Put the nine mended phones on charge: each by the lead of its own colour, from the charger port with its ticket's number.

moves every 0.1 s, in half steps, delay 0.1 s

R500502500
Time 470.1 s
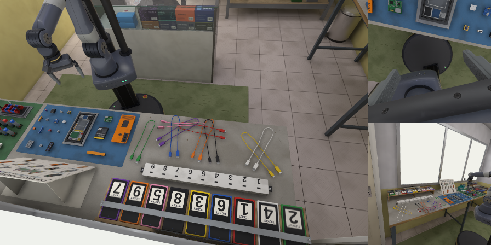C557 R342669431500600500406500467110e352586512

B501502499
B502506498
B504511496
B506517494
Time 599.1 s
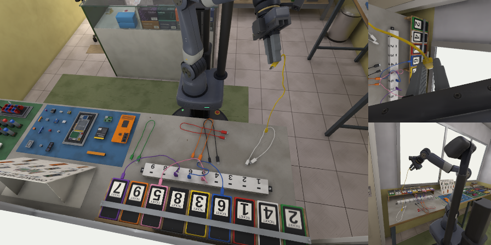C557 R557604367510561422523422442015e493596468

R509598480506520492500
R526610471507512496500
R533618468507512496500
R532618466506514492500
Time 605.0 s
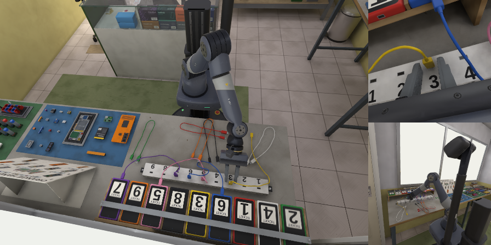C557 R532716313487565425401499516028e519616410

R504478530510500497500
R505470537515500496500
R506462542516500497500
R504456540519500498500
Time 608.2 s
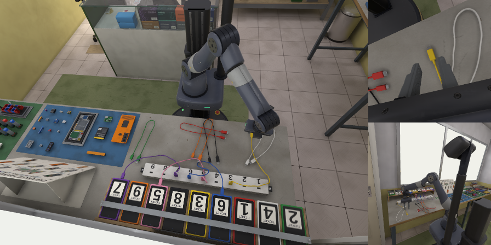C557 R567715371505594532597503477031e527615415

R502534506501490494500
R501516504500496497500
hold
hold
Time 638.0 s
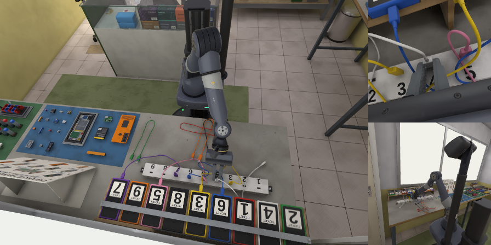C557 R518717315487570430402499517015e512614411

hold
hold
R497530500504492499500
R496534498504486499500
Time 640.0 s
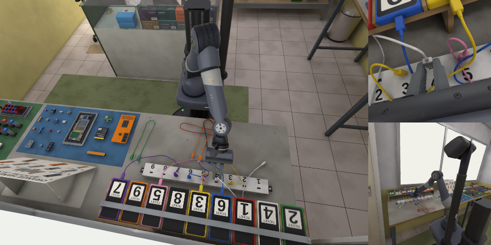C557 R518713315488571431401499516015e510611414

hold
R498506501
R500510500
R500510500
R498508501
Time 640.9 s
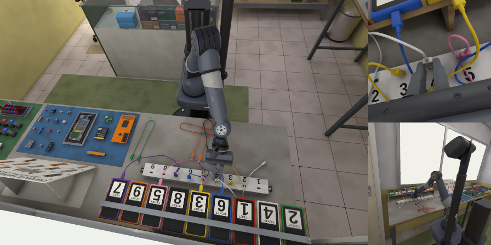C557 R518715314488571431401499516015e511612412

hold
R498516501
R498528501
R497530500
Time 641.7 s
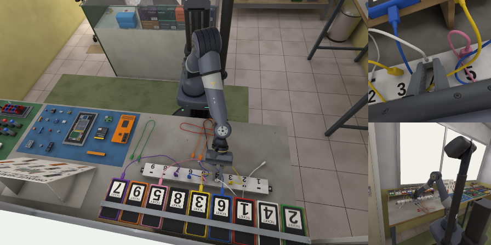C557 R518717315488570430401499516015e511614411

hold
R498512501
R498504501
R500500503
hold
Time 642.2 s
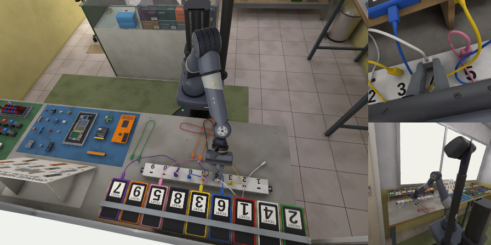C557 R518717315488571430401499516015e511613411

R498498501
hold
hold
R500500503
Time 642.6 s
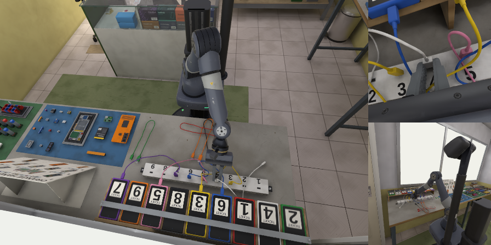C557 R518717314488572431401499516015e511613411

R500502503498500501513
hold
hold
R497502503
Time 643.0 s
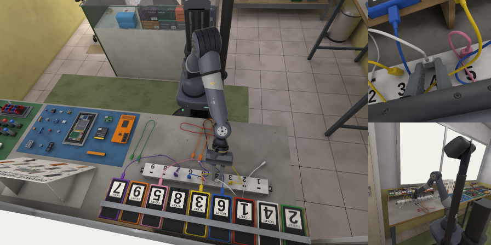C557 R518717315488571431401499516024e511613411

hold
R499498506502500499500
R500492510504500499500
R501484520506500498500
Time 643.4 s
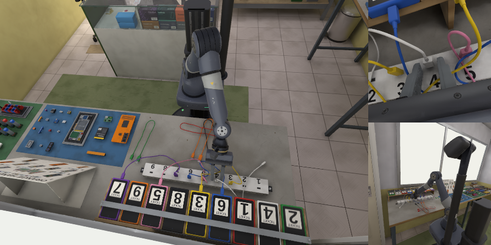C557 R518717315488571431401499516028e511613412

R502478527509500498500
R502466534512500498500
R504458540516500497500
R504446540520500496500
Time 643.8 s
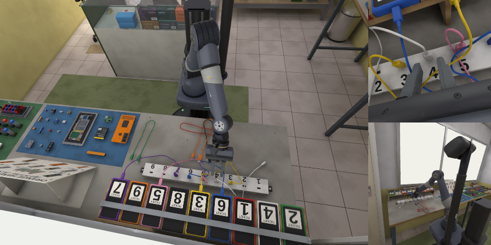C557 R518711320489576436401499516028e510609417

R506436536523498497500
R510432531527494498500
R516434529530486502500
R526444528531470506500
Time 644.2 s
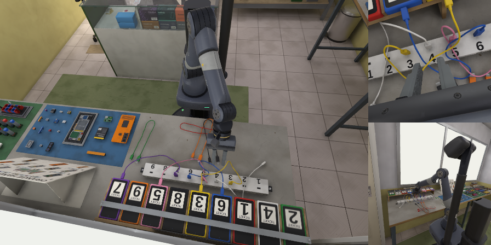C557 R520698327491586449401498514028e507604427

R537462529530454512500
R548480533529436513500
R559496537527420514503
R562502537523414512500
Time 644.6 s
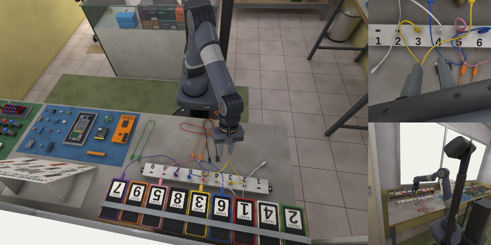C557 R528689334498595468402491480028e508603429

R563502536520410509500
R561502527518410503500
R562502516517408499500
R559502496515412496500
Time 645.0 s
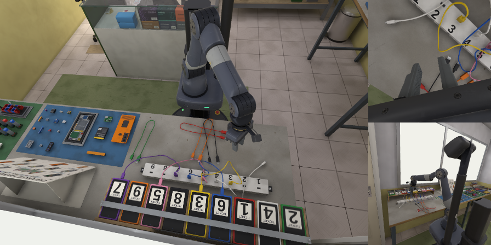C557 R542689341507599486437493423031e511605426

R556502480512412493500
R552502465508418488500
R550504459507422486500
R545512463506426485500
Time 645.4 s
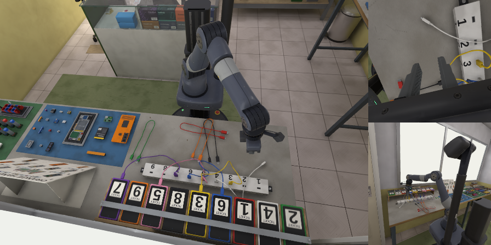C557 R554689337516599503496504400031e517613413

R543524470503430482500
R538534480502438480500
R532538489500448482500
R523534497500462487500
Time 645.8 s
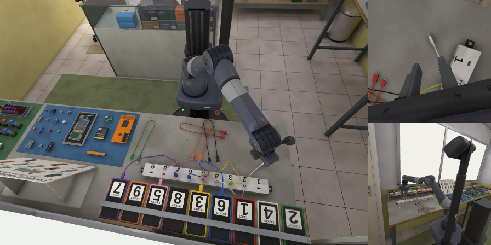C557 R564693330523596517547505412031e522626400

R511526501498476491500
R504516502499488496500
hold
hold
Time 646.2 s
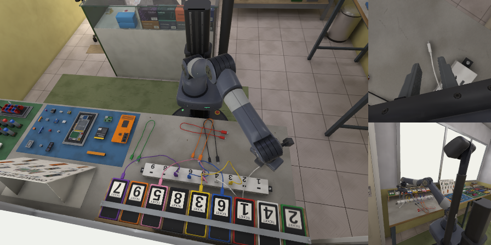C557 R568699329525594522564501424031e524632396

R498498501499500498500
hold
hold
R504514507
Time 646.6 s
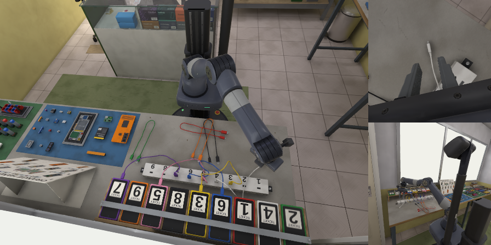C557 R568699329526594522565500424031e524632395

R509530511500502500497
R518552516500504500500
R522568518500506500500
R526574520500506500500
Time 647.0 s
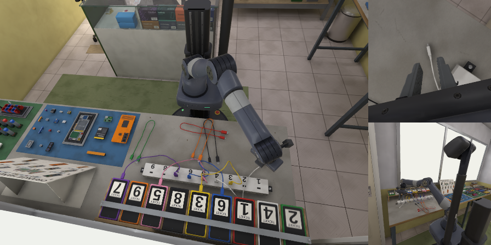C557 R570705331526594522564500423028e525632396

R525572518500506500500
R516560513
R506544508
R502528506
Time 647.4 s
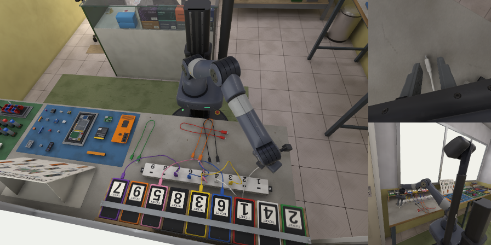C557 R575720334526594521561501421028e528635395

R500516503
R500508500
R502502496
R503498495
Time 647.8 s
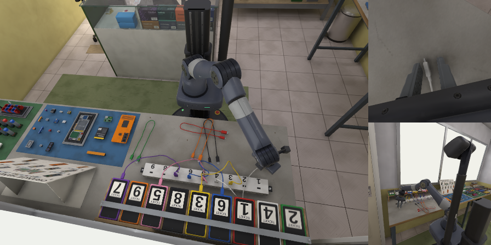C557 R576725335527594521561501421028e529636394

R503496495
R505496496
R506498495
R505500493
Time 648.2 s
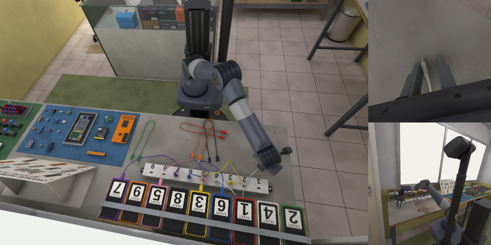C557 R577724333527594521561501421028e530638393

R503500495
R500494497
R496490501
R487488506
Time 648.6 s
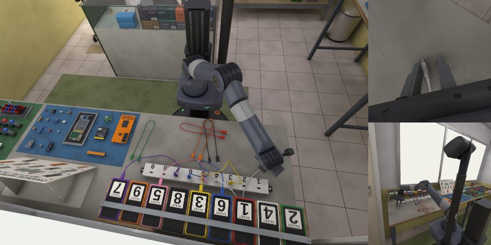C557 R578724332527594521561501421028e530639392

R482488512
R488492510
hold
hold
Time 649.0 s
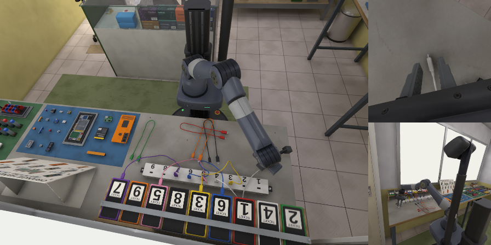C557 R575721333527594521561501421028e529636394

R498504501500502500496
R498508501500502500493
R498516501
R498520501
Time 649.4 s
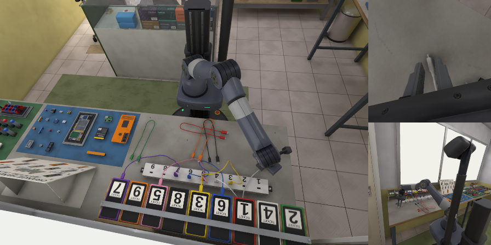C557 R575723333527594521560501420021e529637394

R498520501
R498514501
R497508503
hold
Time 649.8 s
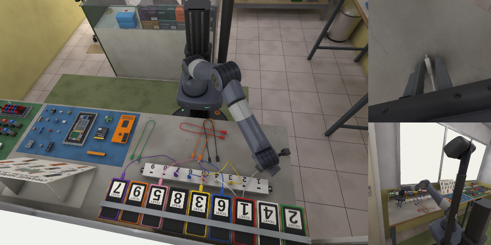C557 R575726333527594521560501420021e529638393

hold
R500500503
hold
hold
R498500501500500500479
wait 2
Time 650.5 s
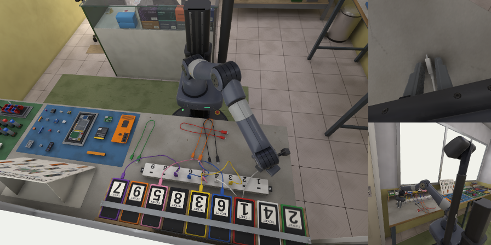C557 R575726333527594521560501420018e529638393

hold
hold
hold
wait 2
R498494507499500498500
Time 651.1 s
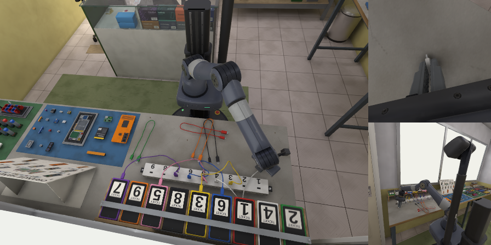C557 R575726333527594521560501420007e529638393

R497484515497498497500
R497472528496496493500
R496468539494494489500
R495474551493492488500
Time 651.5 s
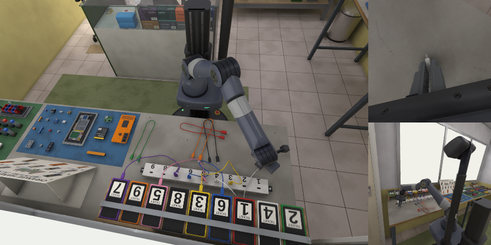C557 R575723336529594520561498421007e528634396

R494482559493490485500
R493490568492488484500
R491496574490488482500
R492498579489488480500
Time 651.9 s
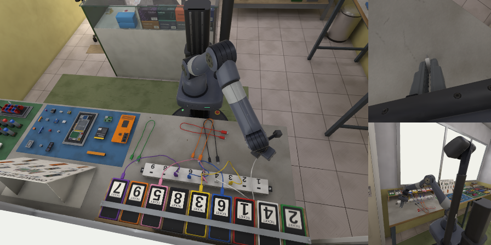C557 R574719348538591517566486426007e524622405

R492498582488486479500
R492500579488488482500
R493506573489490483500
R494512559491490486500
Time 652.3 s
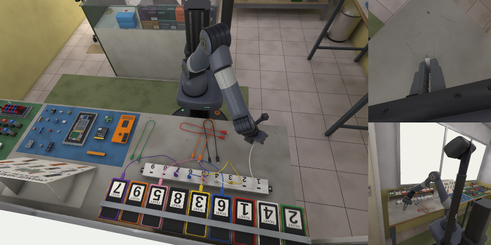C557 R573718365549586513569470434007e519612416

R495520548491492489500
R496522539492494491500
R497522534495496491500
R496518524498496494500
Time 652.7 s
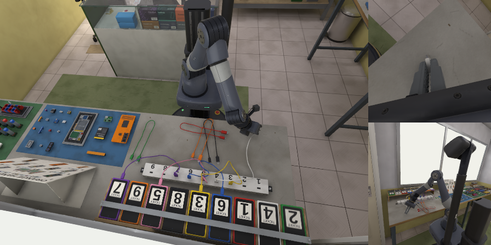C557 R572722376556582510570460441007e517609420

R497512515497498497515
R498506510
hold
hold
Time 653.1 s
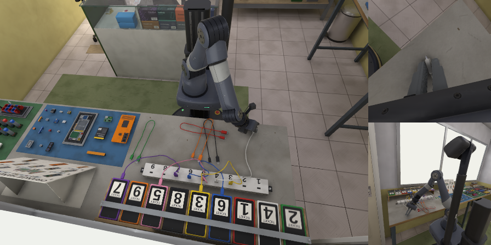C557 R572724379558581510569457443016e517609420

hold
R497500500
R497498500500500500504
R494492499
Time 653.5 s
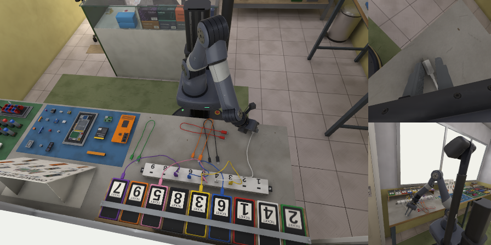C557 R572724379558581510569457443022e517609420

R493488501500498500500
R493488501501496504500
R493490501503494510500
R494494502508488522500
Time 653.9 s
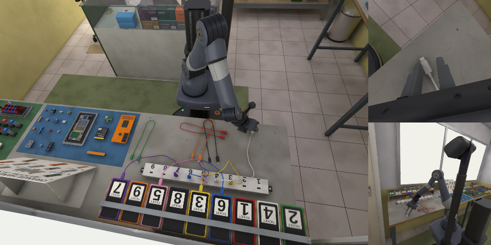C557 R571722379557581511571458443026e516608422

R495498507512482534503
R495502507516476541500
R495502504517474543500
R497502503515480534500
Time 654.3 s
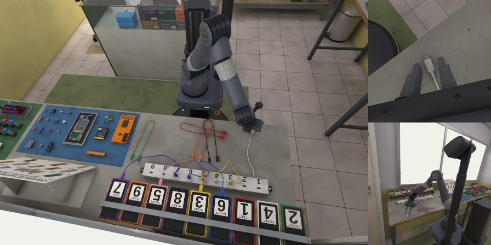C557 R570721380535591524585480451029e521610421

R497502503511486522500
R495502504505492512500
hold
R500500503500500500500
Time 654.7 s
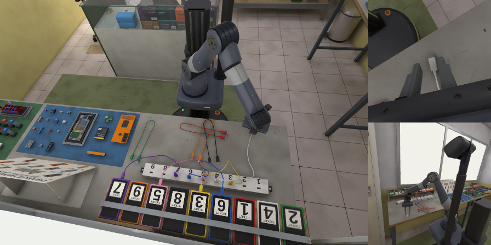C557 R569721380514593534592501460029e527614417

hold
R500502500
R502506499503504497500
R502512499505508496497
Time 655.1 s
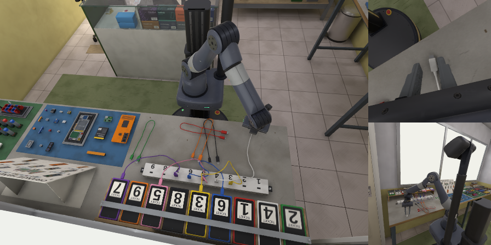C557 R570721380514593535592501460029e527614417

R502518496505508496500
R502522496506508498500
R502520499
R498514501502502499500
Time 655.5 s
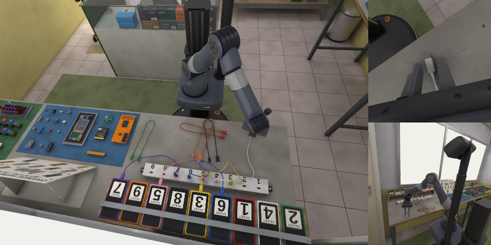C557 R570725379518591538589501454026e527616414

hold
hold
hold
R498502501500500500474
hold
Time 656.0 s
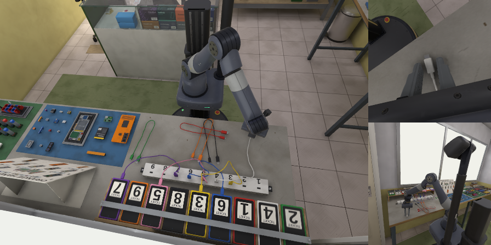C557 R570726379519591538589501454026e528617413

hold
R498500501
hold
hold
hold
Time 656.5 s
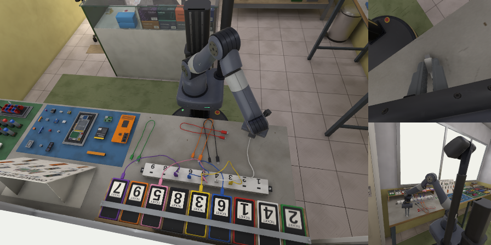C557 R570726379519591538589501454012e528617413

hold
R498492501
R497482500500502500500
R495466497498510501500
R490448490495522504500
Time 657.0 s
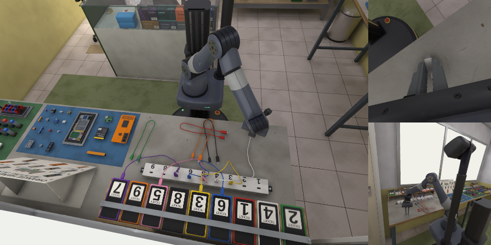C557 R570723379519591537588501453012e527616414

R479428481494542508500
R472414472494560508500
R465406464494574508500
R461404459494586505500
